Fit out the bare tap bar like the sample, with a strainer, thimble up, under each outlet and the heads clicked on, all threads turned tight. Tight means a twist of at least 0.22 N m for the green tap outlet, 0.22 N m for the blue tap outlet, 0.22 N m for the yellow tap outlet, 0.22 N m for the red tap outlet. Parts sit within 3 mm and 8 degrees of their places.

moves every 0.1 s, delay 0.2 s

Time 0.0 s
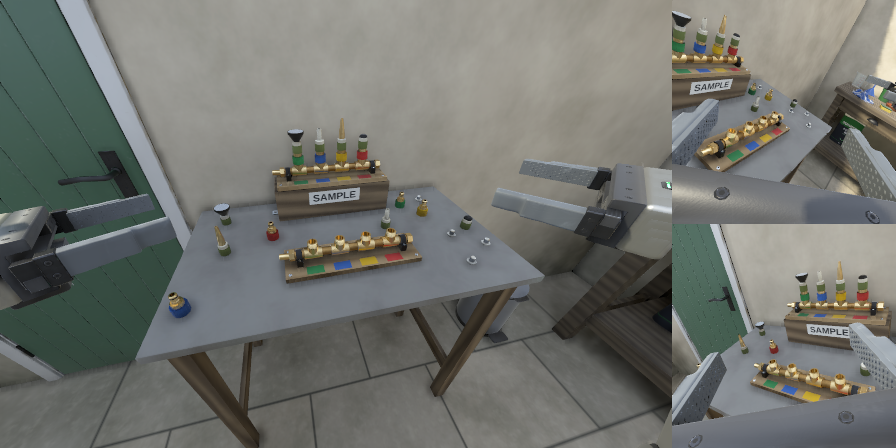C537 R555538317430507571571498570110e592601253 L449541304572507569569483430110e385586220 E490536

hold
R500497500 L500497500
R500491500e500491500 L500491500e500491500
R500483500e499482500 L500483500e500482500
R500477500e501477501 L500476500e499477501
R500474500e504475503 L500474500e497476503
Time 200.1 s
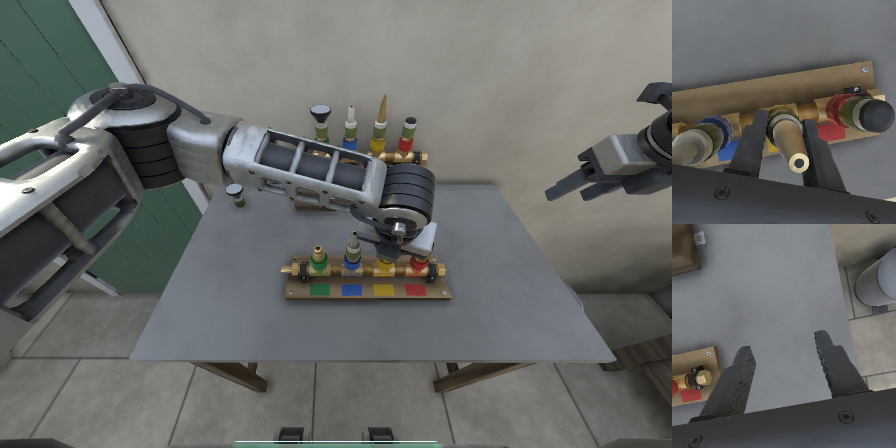C550 R603576325500594535600500499054e628535239 L526602314513594532593500462028e448537305 E500549

hold
hold
R501502502499500500500
hold
hold
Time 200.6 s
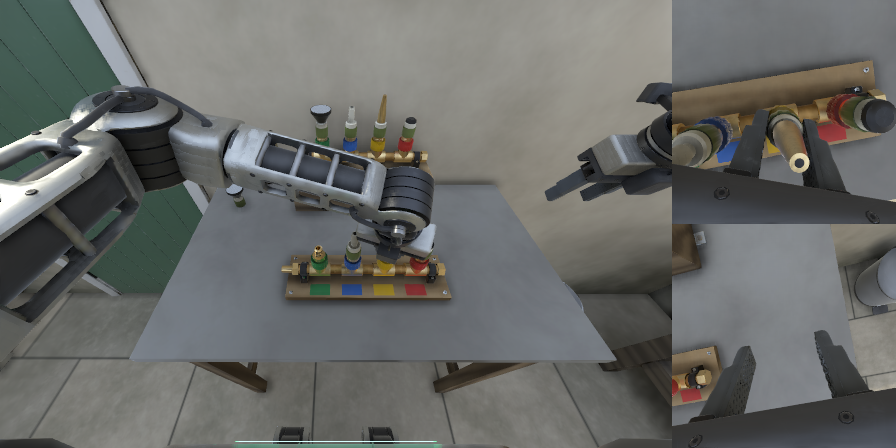C550 R603576325500594534600500499054e628535239 L526602314514593533592500462028e448537306 E500549

L500509501
L500503500
L500500500e502496500
L500497500
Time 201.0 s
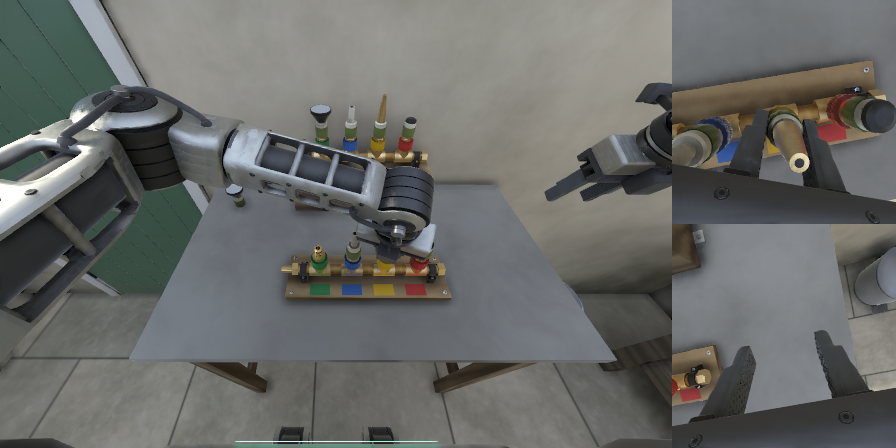C550 R603576325500594534600500499054e628535239 L526602313514593533592500462028e448537305 E500549

hold
hold
L500497500500500500532
hold
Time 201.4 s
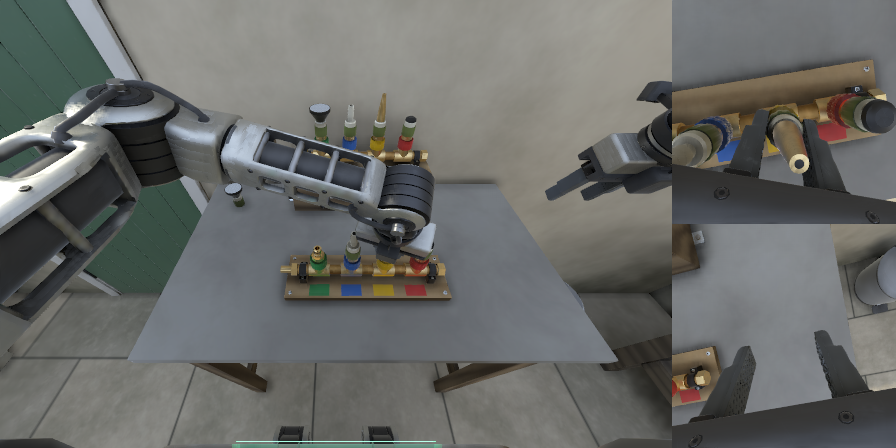C550 R603576324500594534600500499054e628535239 L525601313513594532592500462028e448536305 E500549

R500500500
hold
L499494498
L497481493
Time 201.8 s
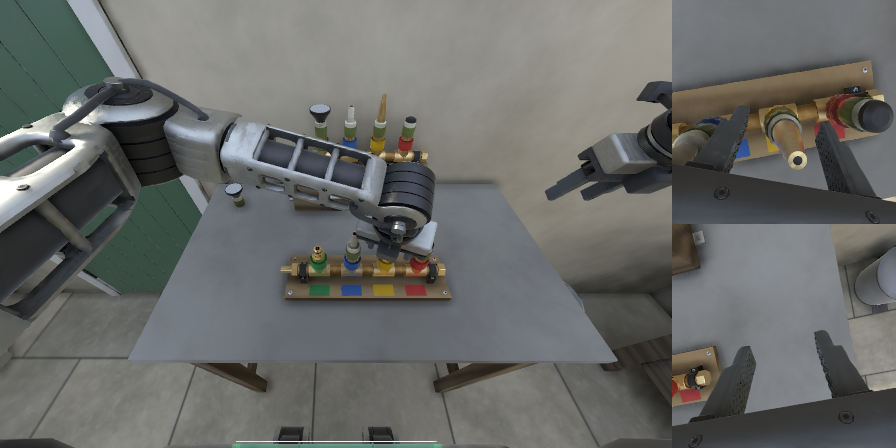C550 R603576325500594534600500499054e628535239 L525601313513594532592500462060e448536305 E500549

L495467489500499500500
L491457487500498500500
L482457492500498500500
L469466502500497500500
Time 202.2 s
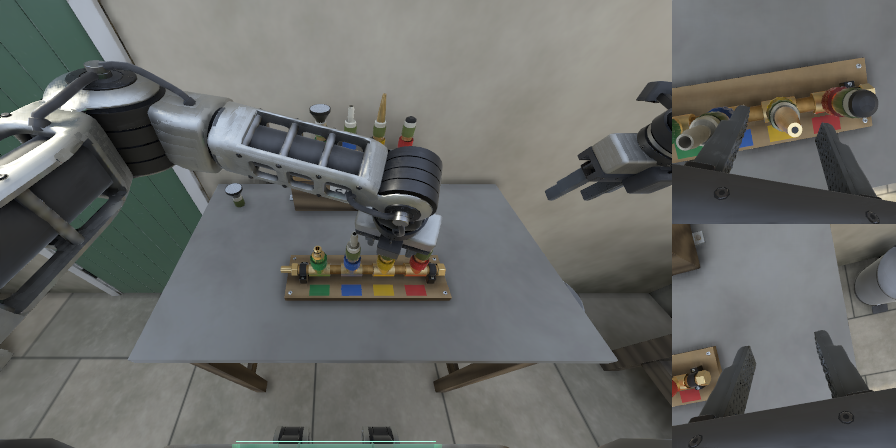C550 R603576325500594534600500499054e628535239 L523587309513594532593500463060e445529305 E500549

L459482515500497500500
L456498524500497500500
L455507529500496500500
L455511530500496501500
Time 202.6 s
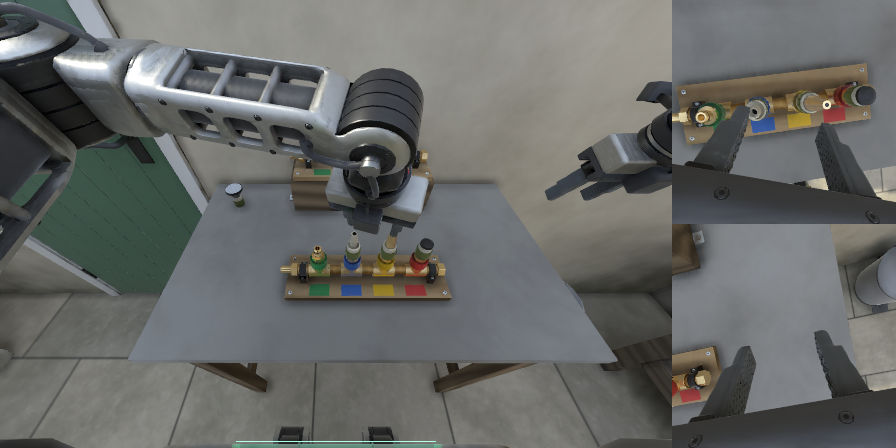C550 R603576325500594534600500499054e628535239 L507578314512594533594499467060e429524303 E500549

L455512530500496501500e461505487
L455511530500496500500
L455510530501495500500
L455511530501495500500
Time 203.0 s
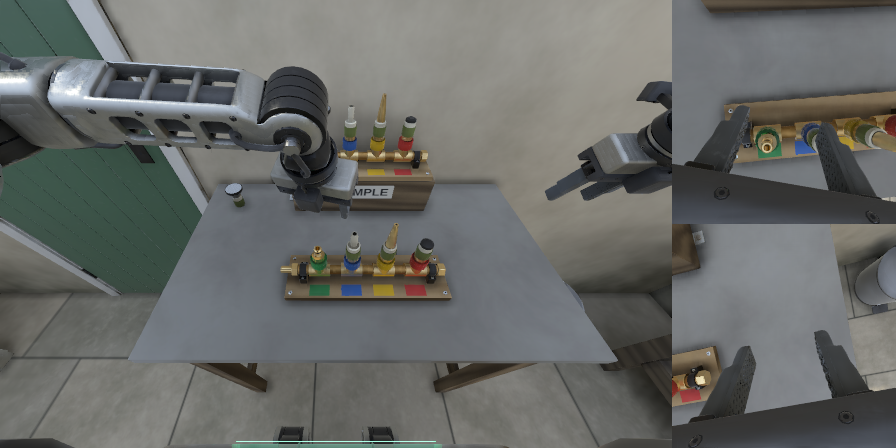C550 R603576325500594534600500499054e628535239 L488583328510594534596500473060e411527298 E500549

L455511530500496500500
L455511530500496500500
L455511529501496500500
L455511530501496500500
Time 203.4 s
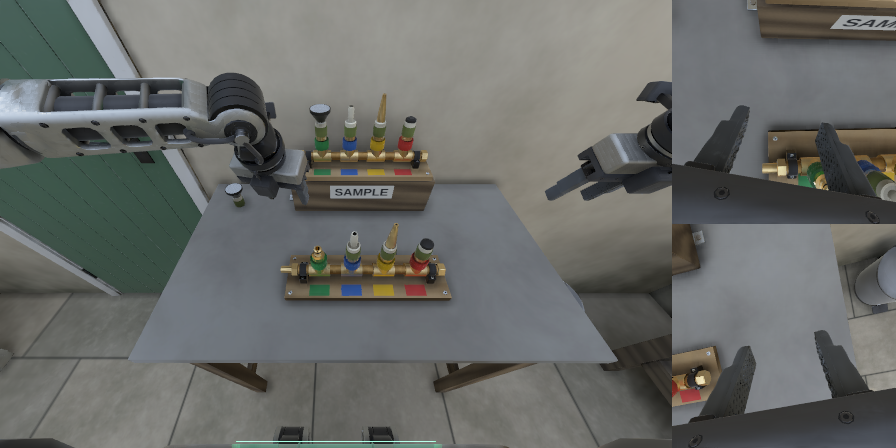C550 R603576325500594534600500499054e628535239 L470587339508593535598499478060e399531291 E500549

L455511530501496500500e487504489
L455510530501496500500e491502490
L455510530500496500500
L455511530500496501500
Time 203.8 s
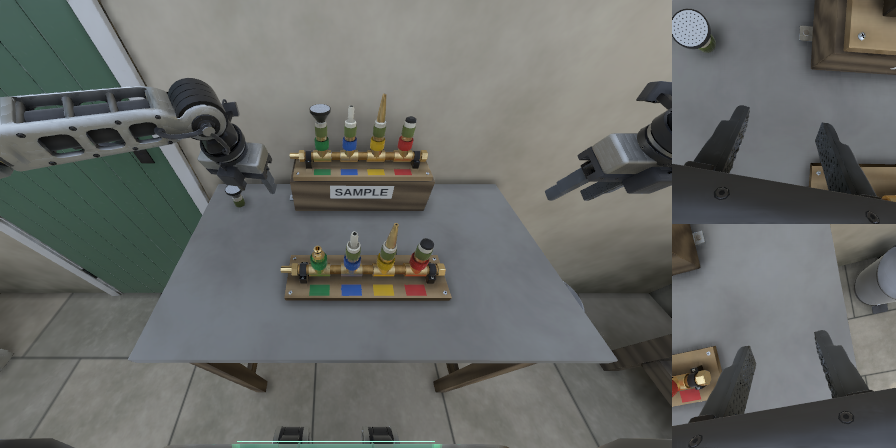C550 R603576325500594534600500499054e628535239 L451592352506593536599500484060e392534285 E500549

L459515530501497500500
L464522529501497500500
L473525525
L486524519
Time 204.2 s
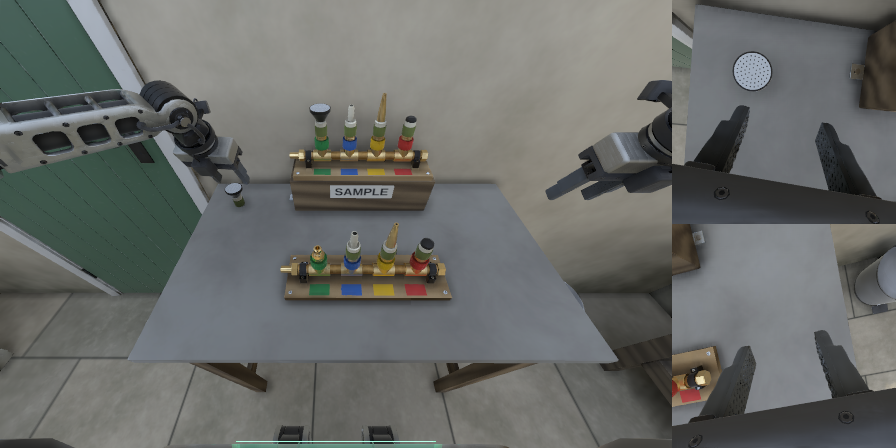C550 R603575325500594534600500499054e628535239 L432598366505593536599499489060e392537285 E500549

L496518511
L500508504
hold
L500500500500499500500
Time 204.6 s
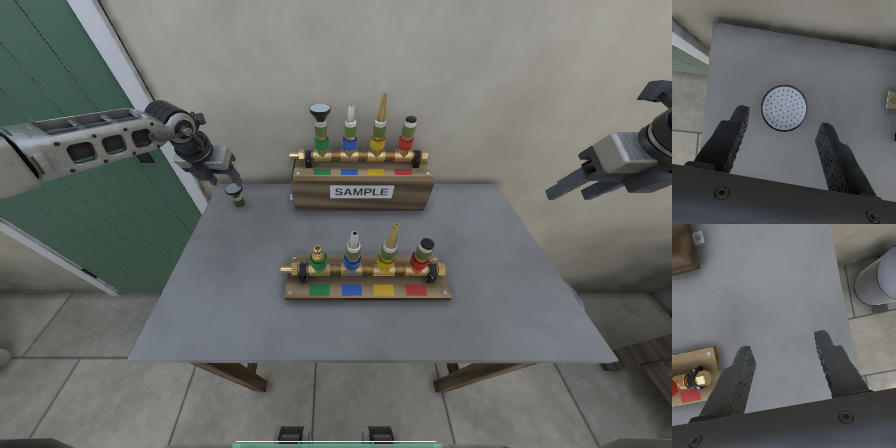C550 R603576325500594534600500499054e628535239 L426607373504593536600500490060e396541288 E500549

hold
L501500500
L501504501500500500508
L501511504
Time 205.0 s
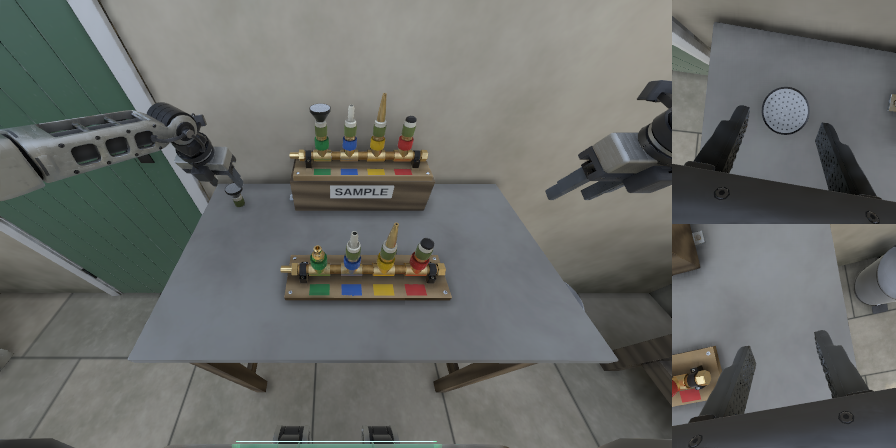C550 R603576325500594534600500499054e628535239 L426607373503593537600500491060e396541288 E500549

L501518507
L501520508
L501517507
L500513505
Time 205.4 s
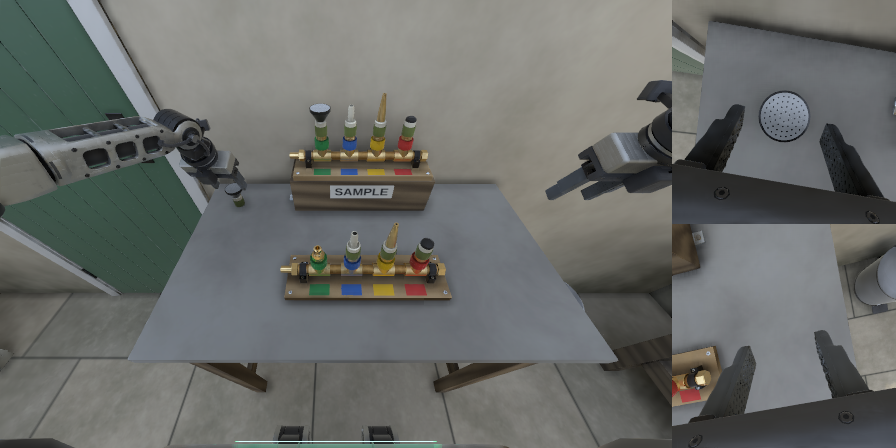C550 R603576325500594534600500499054e628535239 L427612375504593536600500491068e399544290 E500549

L500508503
hold
hold
hold
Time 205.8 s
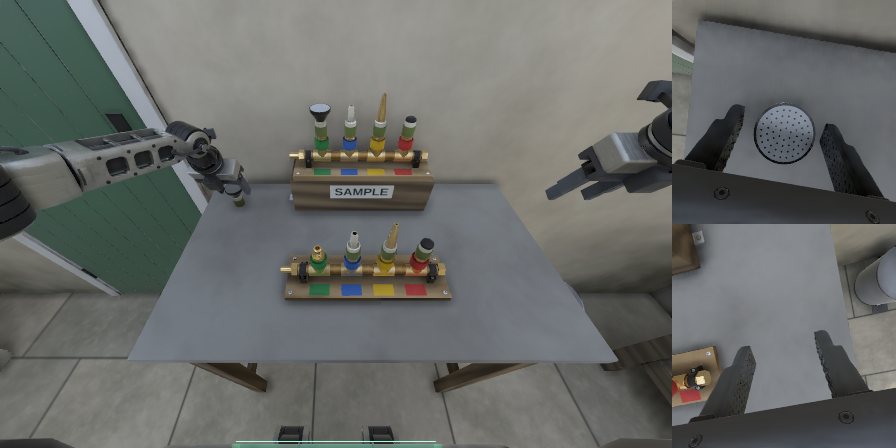C550 R603576325500594534600500499054e628535239 L427617377504593536600500491068e401547291 E500549

L500500500500500500460
L500500500500500500460
L500500500500500500460
L500500500500500500490
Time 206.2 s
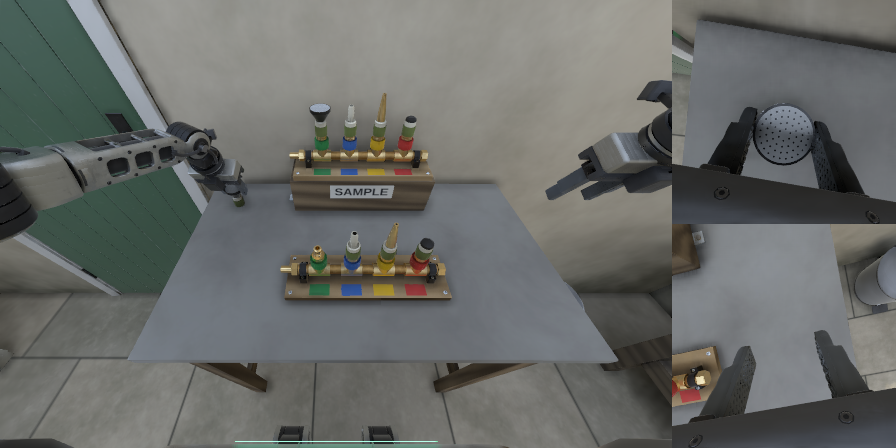C550 R603576325500594534600500499054e628535239 L427617377504593537600500491046e401547291 E500549

L502494498500500500490
L506482494500500500490
L513474485501501500500
L521473473500502500500
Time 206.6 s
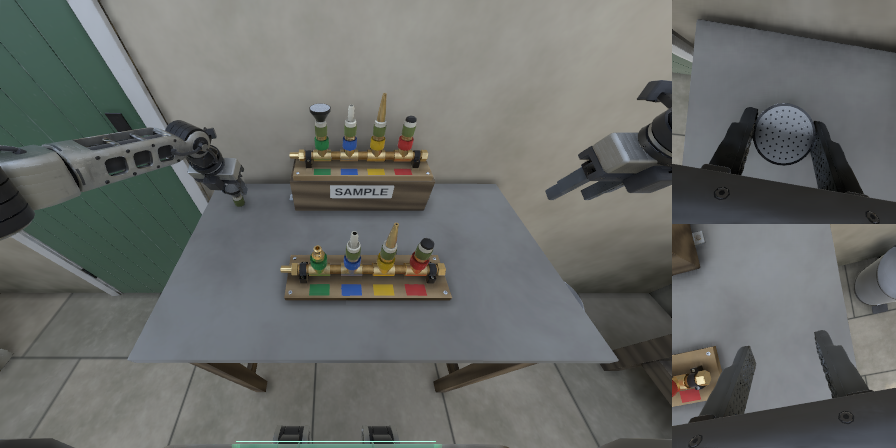C550 R603576325500594534600500499054e628535239 L428614375504593537600500491046e400545290 E500549

L528477465500503500500e484483489
L531480462499504500500
L532483460499504500500
L533484460499504500500
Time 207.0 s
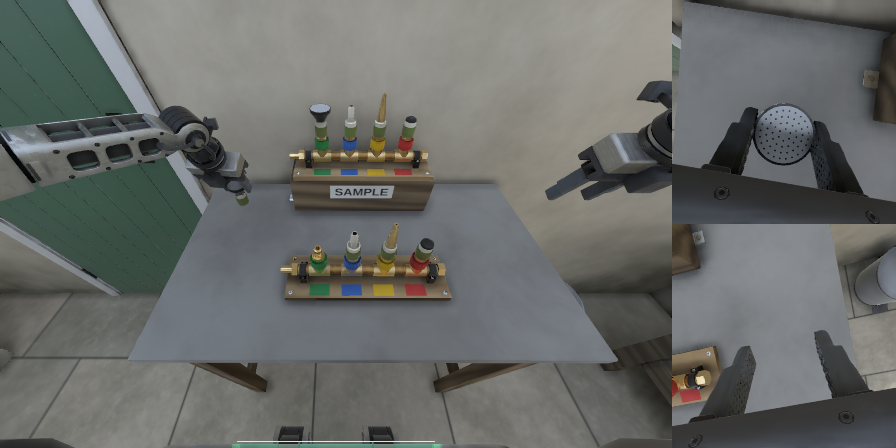C550 R603576325500594534600500499054e628535239 L441603360505593537599500486046e393538286 E500549

L533484460500504500500
L533484460500504500500
L533484460499505500500
L533484461499505500500e503490503
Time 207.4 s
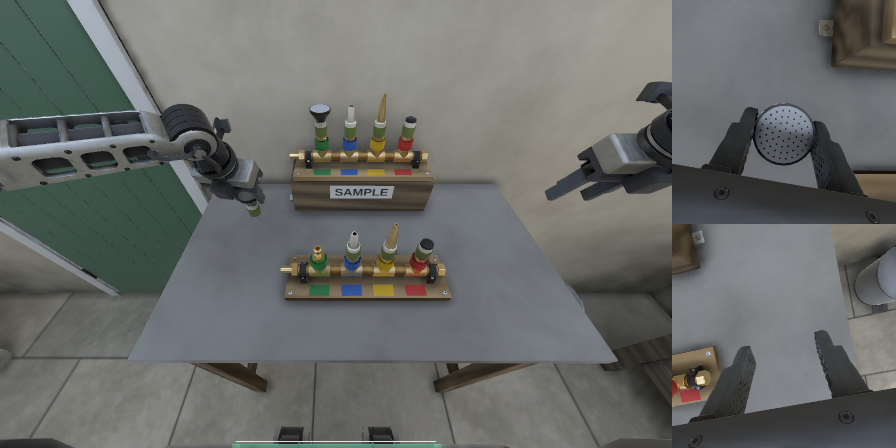C550 R603576325500594534600500499054e628535239 L455596342507593537598500480046e390535283 E500549

L533484461499504500500
L533484460500504500500
L533484461500504500500
L533484461499504500500
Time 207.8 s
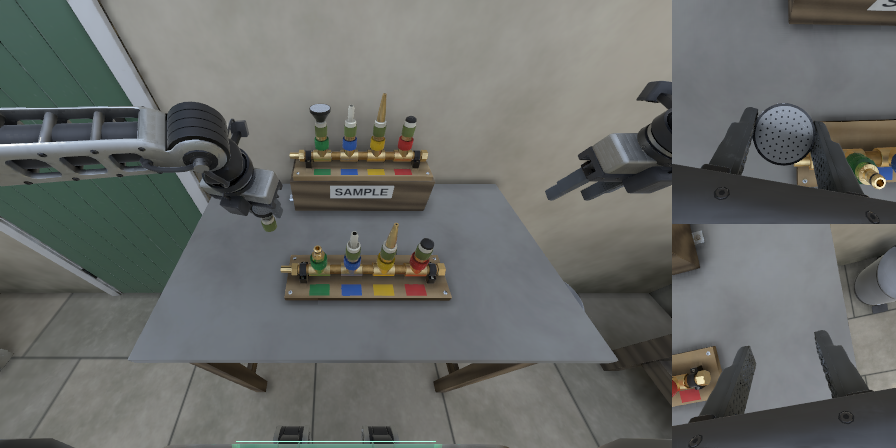C550 R603576325500594534600500499054e628535239 L467589327509593536597501475046e393531286 E500549

L533485461499504500500
L532486463500503500500e526487518
L528492471500502500500
L521502482
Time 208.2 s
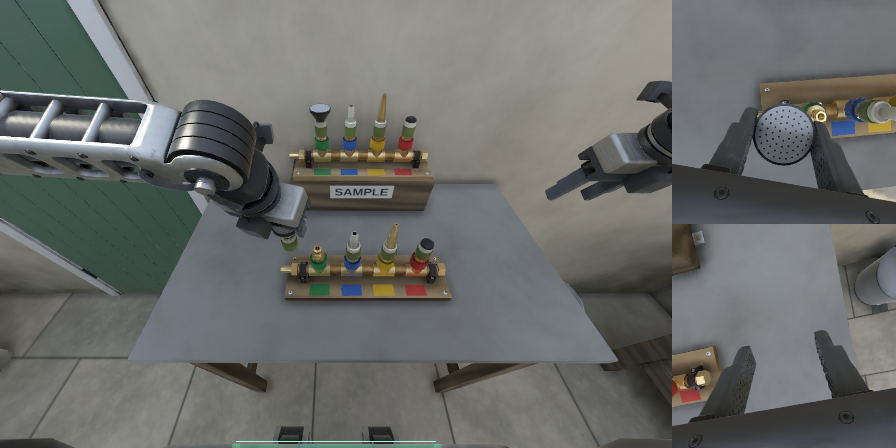C550 R603576325500594534600500499054e628535239 L481582310511593536595501470046e403527293 E500549

L513506492
L505504498
L501501499500501499500
L500500500
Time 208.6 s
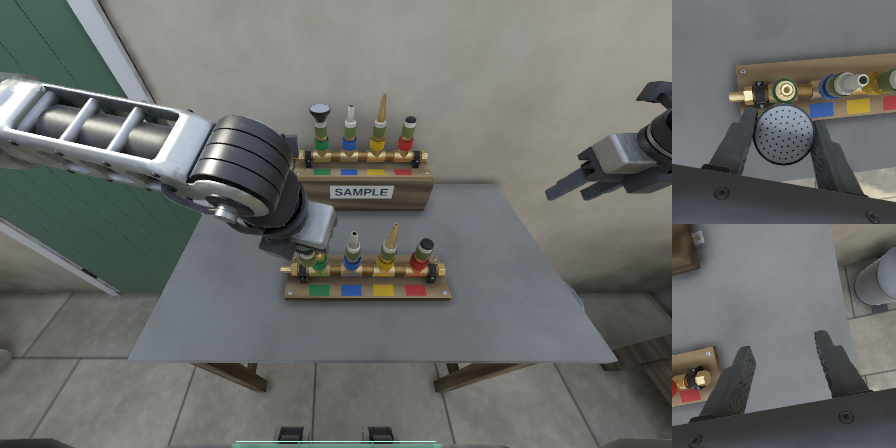C550 R603576325500594534600500499054e628535239 L488584305511593535595500469046e411527297 E500549

L500500500500500500500
L502501506
L505503515
L507504520499500500500
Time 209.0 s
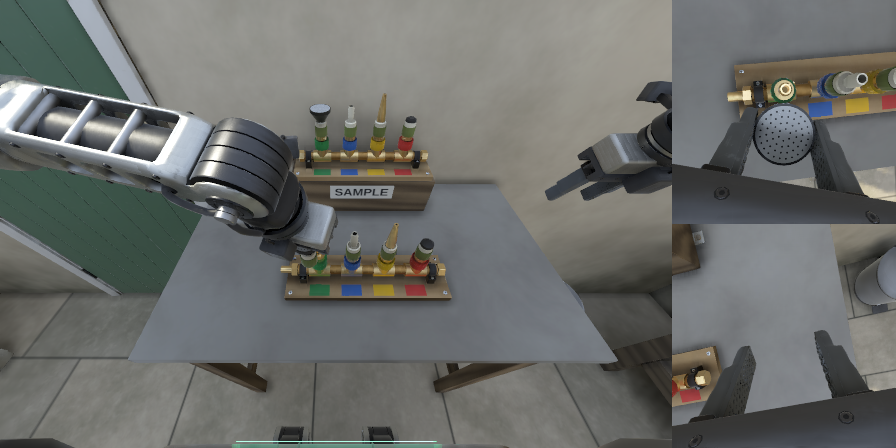C550 R603576325500594534600500499054e628535239 L488584306512593535595500468046e410527297 E500549

L507505519
L505505514
L502505508
L501505503
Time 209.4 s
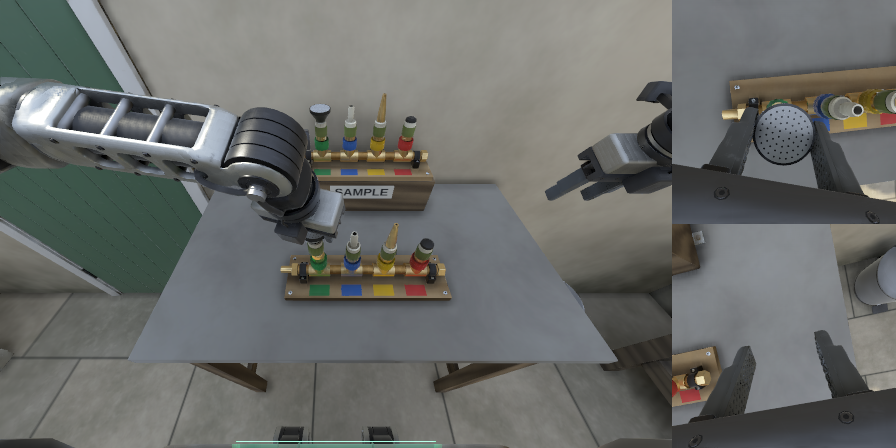C550 R603576325500594534600500499054e628535239 L491586314511593534595500468046e412529298 E500549

L500506501
L500507500
L500508500
L501509500
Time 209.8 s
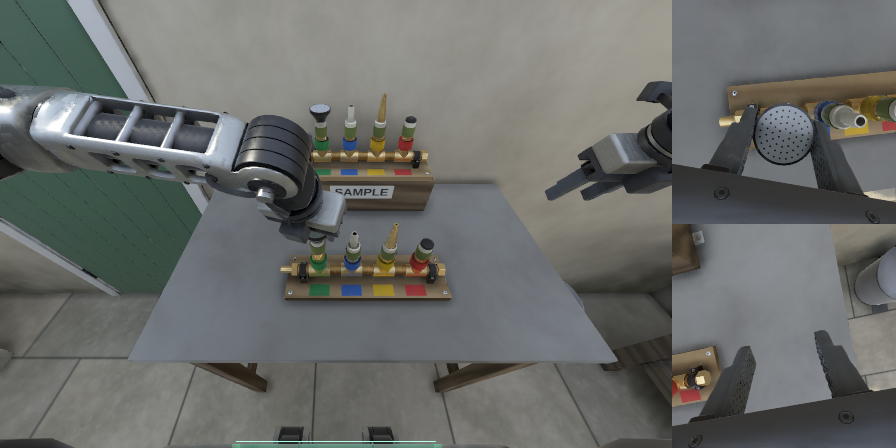C550 R603576325500594534600500499054e628535239 L491588314511593535595500468046e413531299 E500549

L501509500
L501511500
L501512501
L501513501
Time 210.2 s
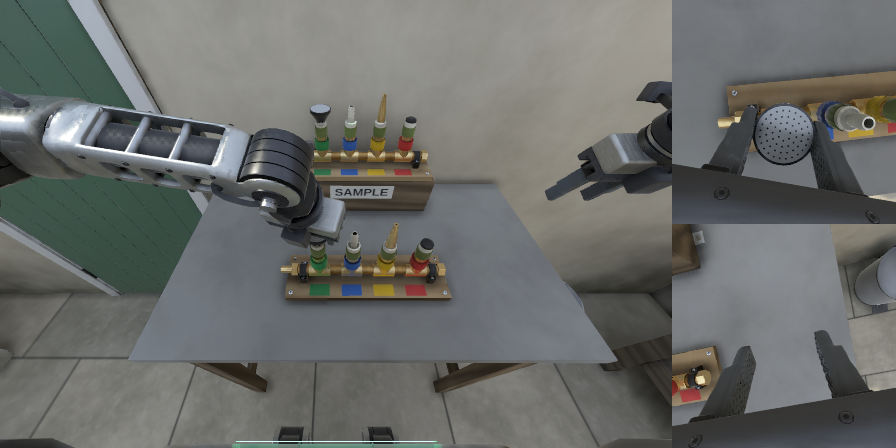C550 R603576325500594534600500499054e628535239 L491592314511593535595501469046e413533299 E500549

L501516501e502505501
L501518501
L501517501
L501517502
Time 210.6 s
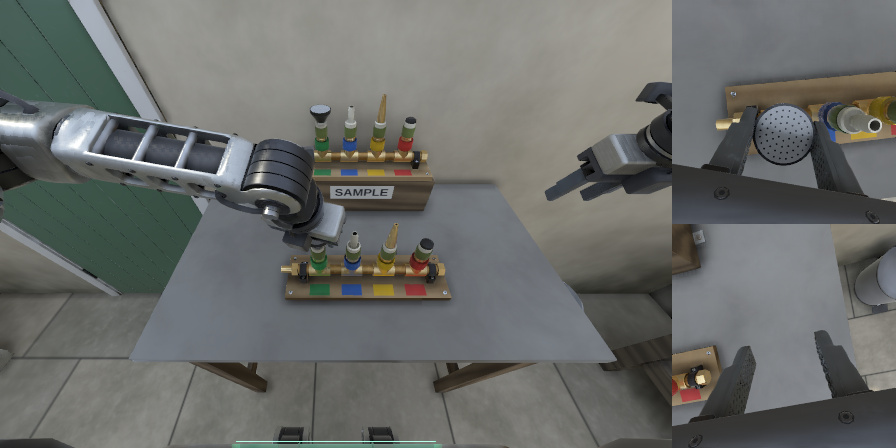C550 R603576325500594534600500499054e628535240 L491593315511593536595501468046e413533300 E500549

hold
hold
hold
L501518502
L501519502
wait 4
L501512500
L500505499
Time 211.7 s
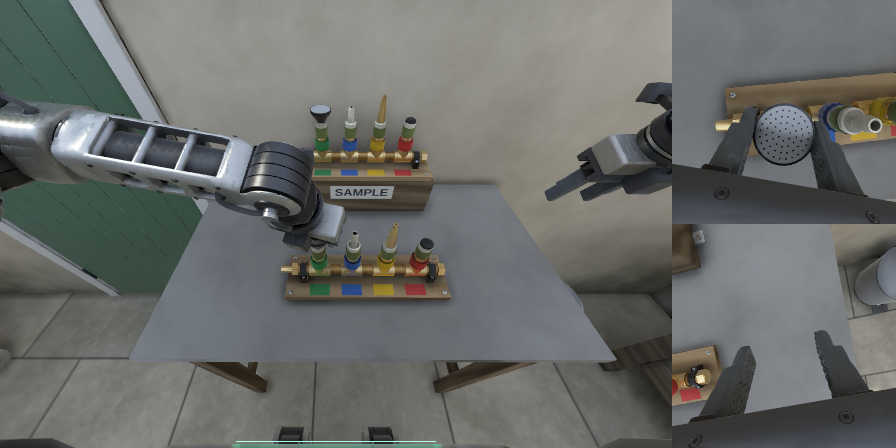C550 R603576325500594534600500499054e628535240 L491593315512592537595501468046e413533300 E500549

L500501499
L501498499
L501497499
hold
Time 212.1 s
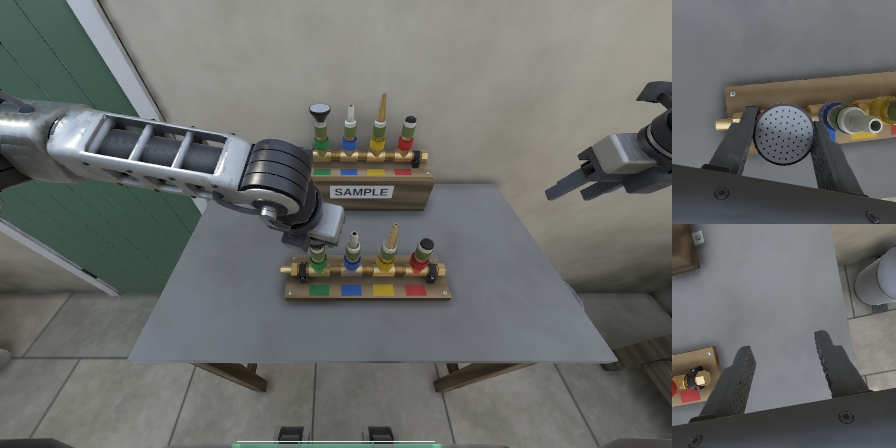C550 R603576325500594534600500499054e628535239 L491593314511593535595500468046e413533299 E500549

hold
L501497499500500500529
hold
L500498499
L499501500499500500500
